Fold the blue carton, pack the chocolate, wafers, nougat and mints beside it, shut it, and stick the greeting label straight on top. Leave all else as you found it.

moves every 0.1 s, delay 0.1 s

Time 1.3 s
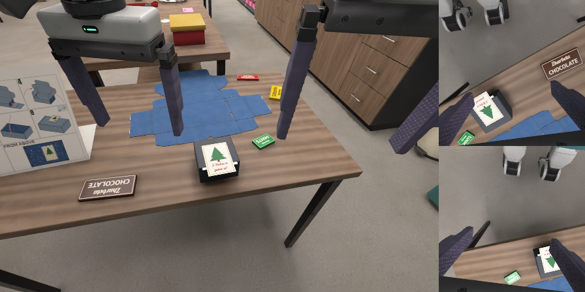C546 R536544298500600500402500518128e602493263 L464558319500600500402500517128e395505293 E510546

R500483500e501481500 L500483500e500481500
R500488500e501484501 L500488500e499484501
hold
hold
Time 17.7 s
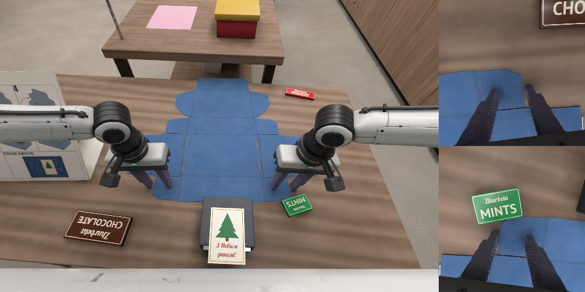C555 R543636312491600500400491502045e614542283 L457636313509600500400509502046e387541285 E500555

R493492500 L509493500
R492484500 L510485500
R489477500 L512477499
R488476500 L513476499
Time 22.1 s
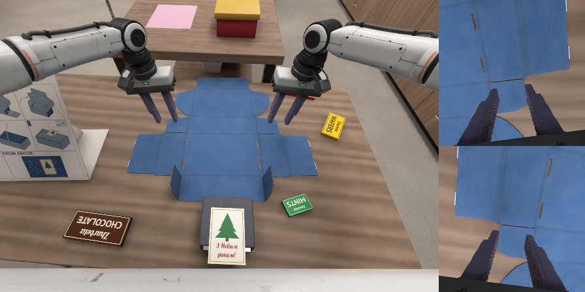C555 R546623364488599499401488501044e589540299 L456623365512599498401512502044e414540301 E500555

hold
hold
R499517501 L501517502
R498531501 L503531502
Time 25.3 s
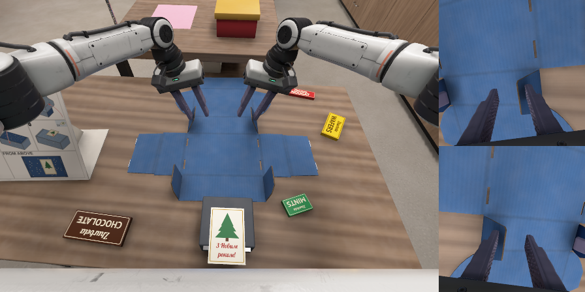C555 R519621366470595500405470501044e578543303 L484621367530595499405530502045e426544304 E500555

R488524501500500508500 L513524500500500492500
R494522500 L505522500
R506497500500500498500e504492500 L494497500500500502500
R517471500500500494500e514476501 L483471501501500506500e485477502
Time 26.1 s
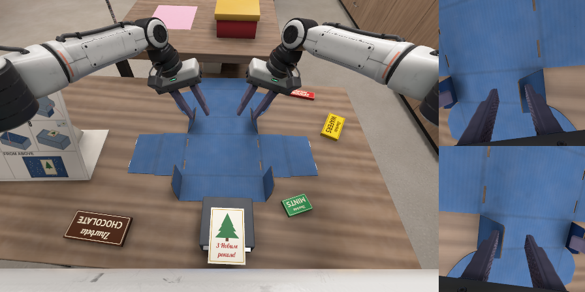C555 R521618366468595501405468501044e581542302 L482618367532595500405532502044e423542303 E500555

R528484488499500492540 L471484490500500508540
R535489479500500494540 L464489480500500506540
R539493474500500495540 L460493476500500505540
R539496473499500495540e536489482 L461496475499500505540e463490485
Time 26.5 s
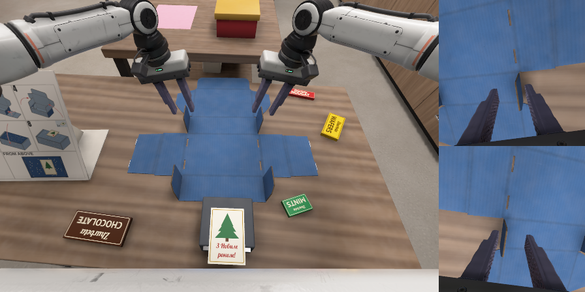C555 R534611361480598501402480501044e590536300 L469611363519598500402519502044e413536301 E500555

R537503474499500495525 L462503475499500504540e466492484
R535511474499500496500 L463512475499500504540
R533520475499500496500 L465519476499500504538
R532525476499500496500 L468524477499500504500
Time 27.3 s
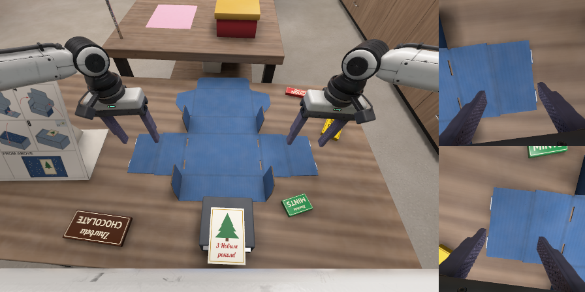C555 R563623340492600501400492502085e614536283 L439623342508600500400508501086e388536286 E500555

hold
R500500500
R500502500 L501502500
R500515500 L503515500
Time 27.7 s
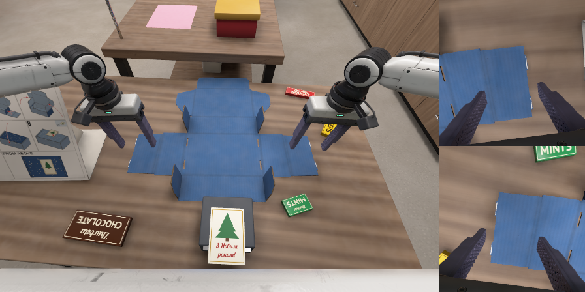C555 R565625339493600501400493502085e615537282 L438625341507600500400507501086e387537285 E500555

R500528500e494510505 L504528500
R499527501e494508505 L505526500
R496516501 L505515500
R492507500 L508506500
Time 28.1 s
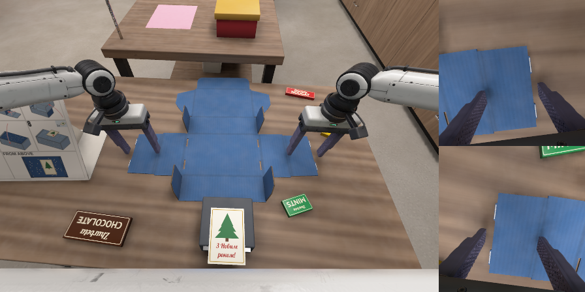C555 R565634339493600500400493502085e613540284 L439634341507600500400507501086e389541287 E500555

R488501500 L512501500
R489500500 L510501500e506499505
R494498500 L506499500e503496503
R493490500 L507491500
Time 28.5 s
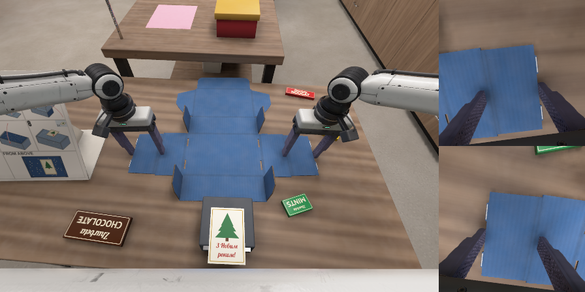C555 R562636339494600500400494502087e611541286 L442636341506600500400506501087e391541289 E500555

R492481500 L508481500
R487473501 L513473500
R482471501 L518471499
R477474500 L523474499500501498500
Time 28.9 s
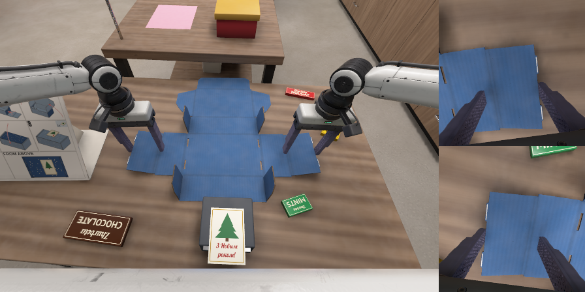C555 R561629339495600500400495502087e612538286 L443629341505600500400505501088e391538289 E500555

R478479500 L522480499
R497492500500499504500 L503492500500501496500
R519507500 L481507500
R525521500500500504500e514507486 L475521500500500496500
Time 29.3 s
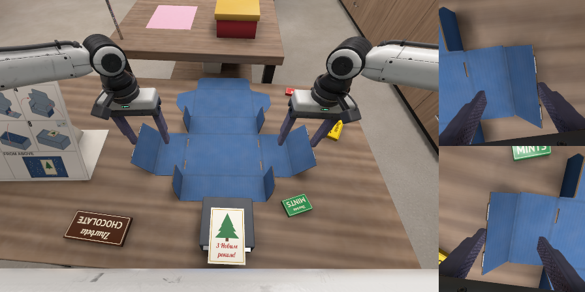C555 R556621339494600500400494501086e611535286 L448621341506600500400506502086e392535290 E500555

R517529499e507511492 L483530500500500497500
R507529500500500503500e501511498 L493529500500500497500
R498521500e498509501 L501521501
R491508501 L509509500500500499500
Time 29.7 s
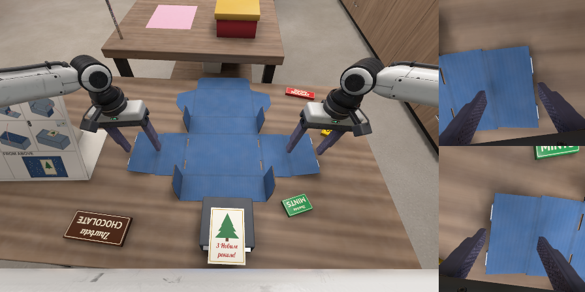C555 R563631339489599500401489501085e614539283 L440631341511599500401511502086e388541286 E500555

R487499500 L513499500e506498505
R487487500 L514487500e504492504
R482477500500500502500 L519477500e503488504
R475474500 L526474499
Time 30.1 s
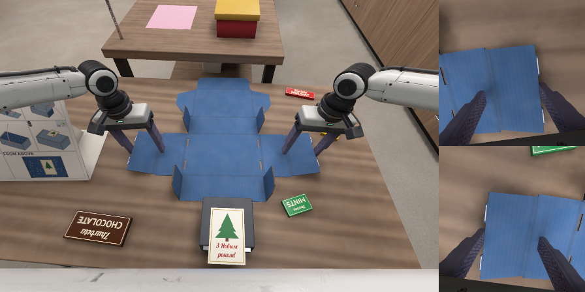C555 R560630339490600500401490502088e613539285 L443630341510600500401510501088e390539288 E500555

R470479500 L530479499
R474497501 L526496500500500498500
R477514500 L524514499
R479526500e486509510 L522526498
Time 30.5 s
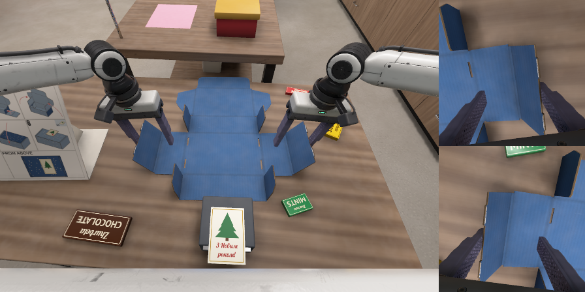C555 R551623340488599500401488502086e610537288 L452623341511599500401511501086e393537291 E500555

R482528501 L519529499
R485519500 L515521500
R488508500 L512508500
L507500500
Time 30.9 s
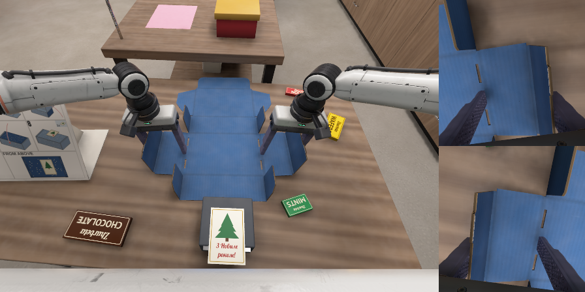C555 R543634339488599500401488502086e603542292 L461634341511599500401511501086e400543294 E500555

hold
R496499500
hold
R496497500 L505498499
R493488500 L508488499
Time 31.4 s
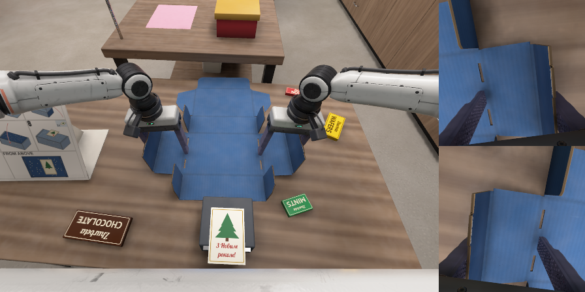C555 R543635339488599500401488502087e603542292 L461634341511599500401511501087e400543294 E500555

R490476500 L511476499
R484470500 L517470500500500497500
R480471501500500503500 L521470500500500496500e503486503
R475474501500500506500 L525473499500501494500
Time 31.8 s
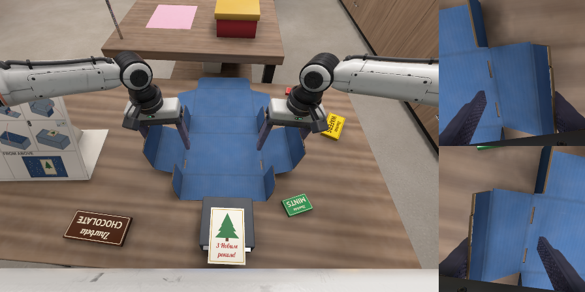C555 R540626340488599500401488502087e603539293 L464627341512599500401512501087e400540295 E500555

R473477500501499507500 L528477499500501493500
R471482500501499508500 L531482499500500492500
R469487501500500510500 L532487499500500490500
R470494501500500512500e498505501 L529494499500500488500
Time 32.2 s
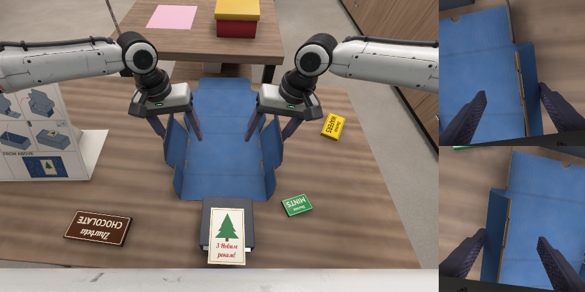C555 R527616340478597501403478501086e600537294 L477616341522597500403522501086e403537297 E500555

R477498501500500511500 L523498500500500488500
R507500500500500501500 L500501500499500496500
R536498499500500491500 L475501501500500506500e493492497
R548489499500500489500 L463497501500500510500e489485495
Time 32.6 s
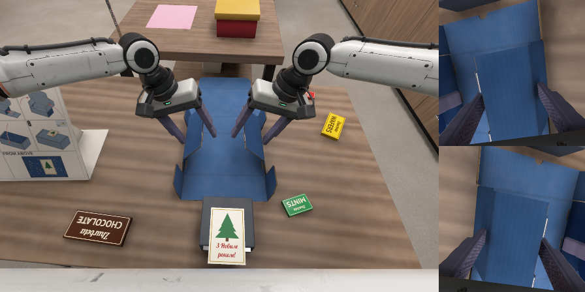C555 R522615340469595501405469501086e601538294 L483615340533594499406533501086e402540296 E500555

R544478499500500490500 L462492501500500509500
R529465499499500493500e509477494 L467484500500500508500e493494497
R512456498500499495514e502483498 L475475500500500506500e492483495
R502462493501491496500e501480498 L485468500500500504500
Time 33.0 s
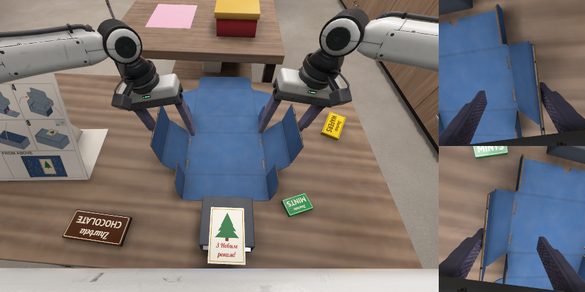C555 R539606339482598501402482501085e607531290 L468611341520598500402520501086e397535293 E500555

R498475487502482496500 L495465500500500504540
R497485487503474497500 L509468500500500504540
R497494487503468497500 L520475500500500505540
R498498487503466497500 L529486500500500506530
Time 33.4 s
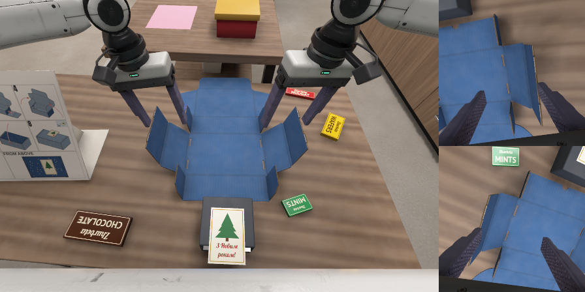C555 R539594335488599501403488477099e607525289 L466598341514599500401514501098e398526294 E500555

R496500486504466498500 L534498499500500506500
R496501485503466498500e501498499 L535505499500500506500
R497501484503465497500e501497499 L535508499500500505500
R497501485503465497500e500500500 L532514499500500505500
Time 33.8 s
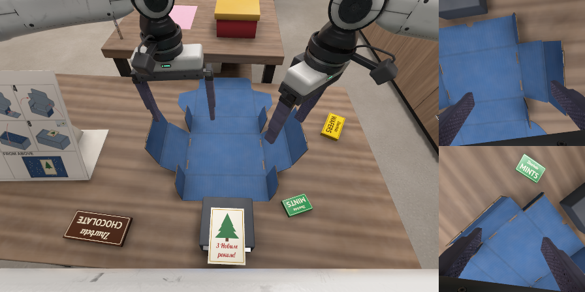C555 R538593329491600500428494431099e608525289 L479595340505600500400505501128e412523300 E500555

R496503485502466498500e500501500 L528522500500500504500
R496504486501466498500e499501501 L521529500501500503500
R496506486501467498500e498503502 L514534500
R494514482501475498500e498504502 L511535500500500501500
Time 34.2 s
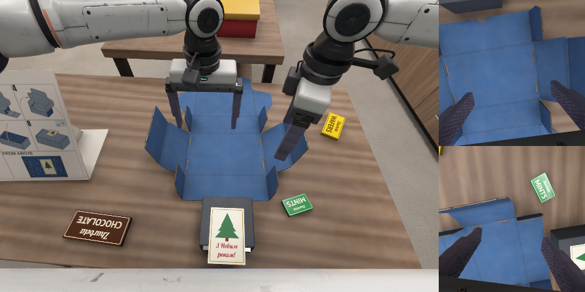C555 R536594322495600500478499402099e607525289 L492606340498600500400498501128e429528305 E500555

R493525478501484499500 L510536500500500501500
R492536478 L510536500501500501500
R492539480500498500500 L509534500
R495526488 L506521500
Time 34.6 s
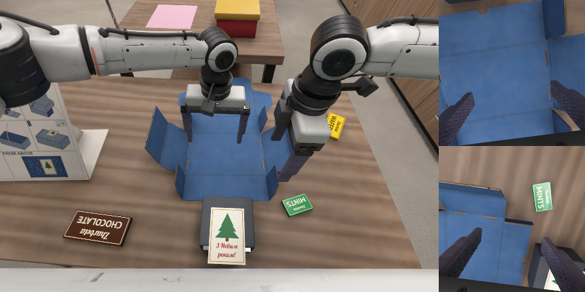C555 R533604314496600501498501400099e607529290 L496619340496600500400496501128e434535305 E500555

R499509496 L502506500500501500500
hold
L500500500500500500500
R500502500 L501503501
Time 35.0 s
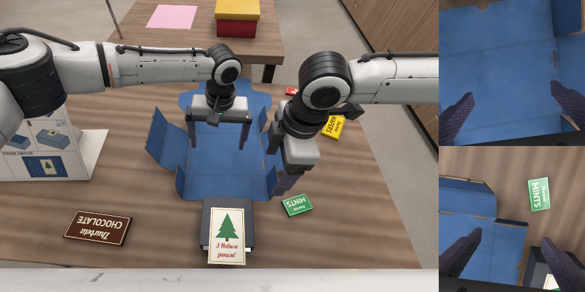C555 R532611311497600500499500400099e606532290 L497625340496600500400496502128e436538305 E500555

R501513502 L504519501e510507500
R504526504 L506534501
R505532505 L505534501
R504530505 L502525501
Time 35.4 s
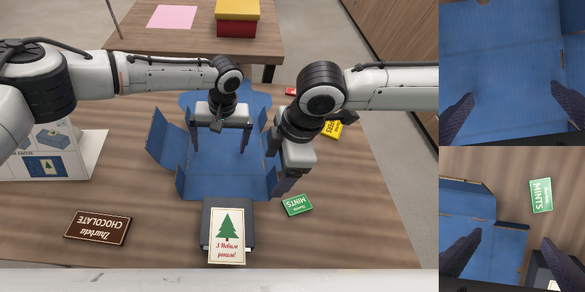C555 R533617311497600500499500400099e606535290 L499632341496600500400496502128e440542305 E500555

R502518511 L499517500
R502507518 L498516500
R501495521
R501488521e496490504
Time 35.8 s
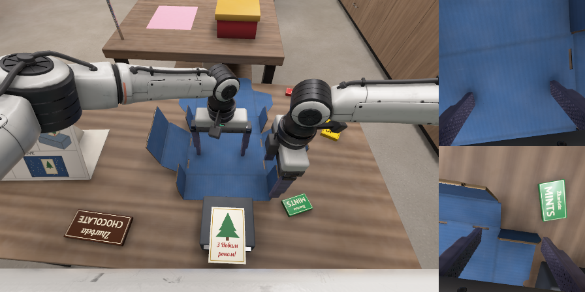C554 R534625317497600500499500400100e605539292 L500635342500600500400500502126e439545305 E500555

R501484524
R501484526
R501485529
R501487533
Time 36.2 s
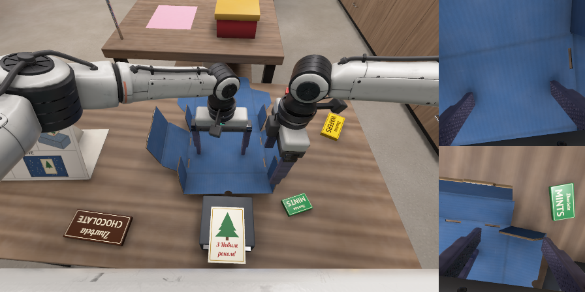C554 R534619323497600499499499400101e603535293 L500635342500600500400500502127e439544306 E500555

R501493536
R501499538 L497515498
R502507537
R502510533
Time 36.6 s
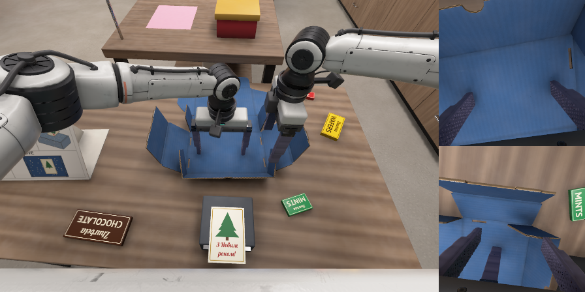C554 R534614337496600499499499400100e598534297 L500635342500600501400500502127e439544306 E500555

R501496519
R501480507502500500512e501487500
R501482516e494488504
R501496531
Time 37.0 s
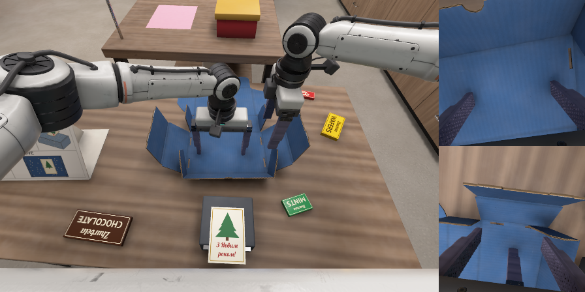C554 R535612345496600500499500400099e595534298 L500636342500600500400500502127e440545305 E500555

R500504539
R501504541
R501504541
R500506538
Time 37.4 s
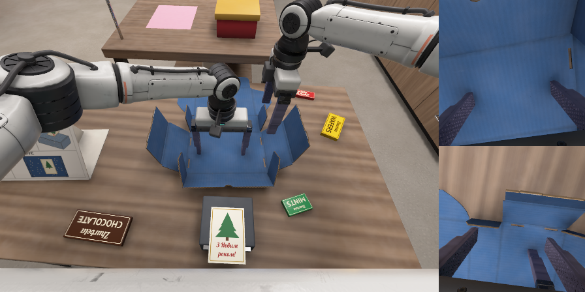C554 R535611359496600500499500400112e585534302 L500635342500600500400500502127e439544305 E500555

R500517524
R501527509
R501532503
R500530500e497511500
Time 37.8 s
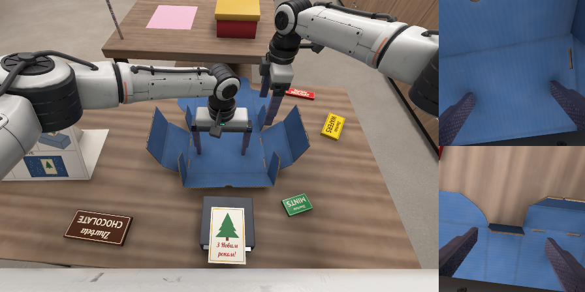C554 R535618369496600500499500400112e574541305 L500635342500600500400500502127e439544305 E500555

R499520489
R500507477
R501496476
R500493473497500500500
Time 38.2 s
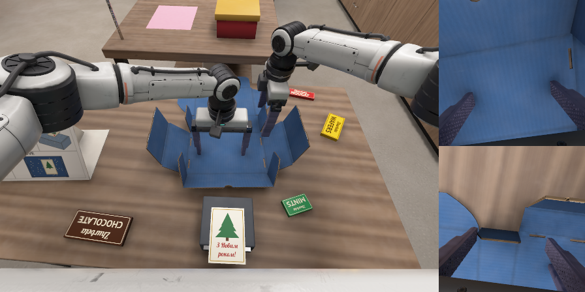C554 R535624365496600503499503400114e580541303 L500636342500600500400500502127e440545305 E500555

R499491472493500500500
R500490471490500500513
R500489466487500500500e506492498
R500488461485499500500
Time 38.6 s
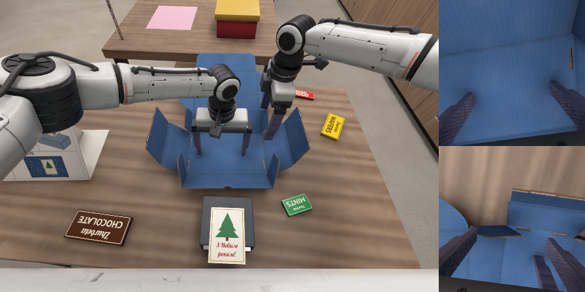C554 R535616355496600500498500400114e588536301 L501636342500600500400500502127e440545305 E500555

R500491461484499500500
R500495463484500500500
R500504464487500500500
R500511466490500500500
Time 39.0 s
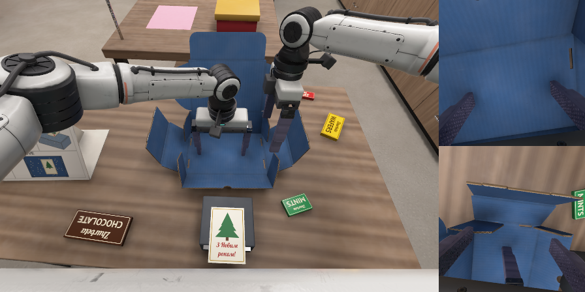C554 R535612341496599484498484401128e590535300 L500636342500600500400500502127e440545305 E500555

R500511478493500500500
hold
R502506496
R502505496496500500500
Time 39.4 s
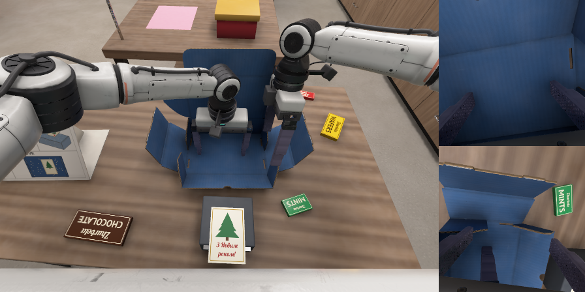C554 R534614333496597478498478403128e593537299 L501636342500600500400500502127e440545305 E500555

hold
L496512499
L497494500
L499474499
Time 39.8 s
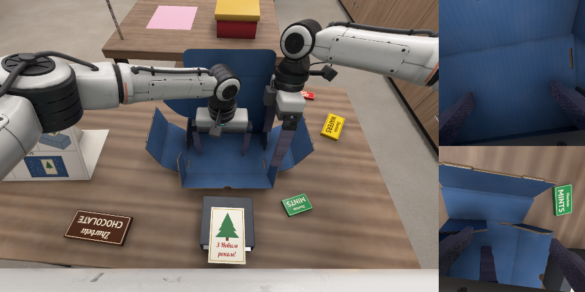C554 R534614332496597478499478403128e593537299 L501636342500600500400500502127e440545305 E500555

L504461490504499503500
L507464477508499501500e486471502
Re496499502 L509476465510500499500e486475502
L510485458510500498500e492480500
